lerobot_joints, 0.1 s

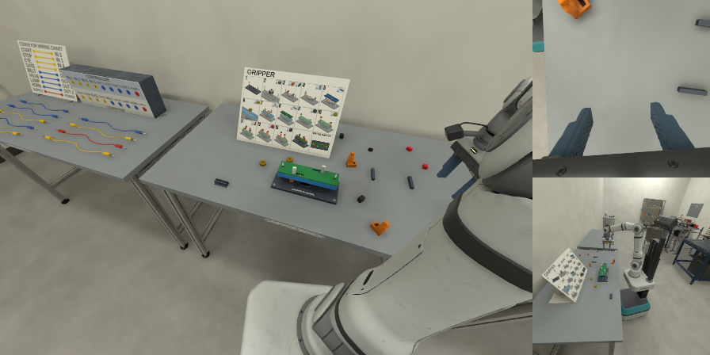R joints 44 3 106 0 71 -132, 360 -288 160, 0 -1 -100, 100 -3 0, 64. Torso joints 328. Base. Camera -2 162 524, 68 5 -73, 8 -100 0
{"j1.pos": 43.7, "j2.pos": 2.8, "j3.pos": 105.6, "j4.pos": -0.4, "j5.pos": 71.5, "j6.pos": -131.9, "grip.pos": 58, "t1.pos": 327.7, "forward.pos": 0.0, "left.pos": 0.0, "turn_left.pos": 0.0}

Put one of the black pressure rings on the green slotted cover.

{"j1.pos": 43.8, "j2.pos": 2.2, "j3.pos": 106.1, "j4.pos": -0.4, "j5.pos": 71.3, "j6.pos": -131.9, "grip.pos": 58, "t1.pos": 327.7, "forward.pos": 3.2, "left.pos": 0.6, "turn_left.pos": -5.6}
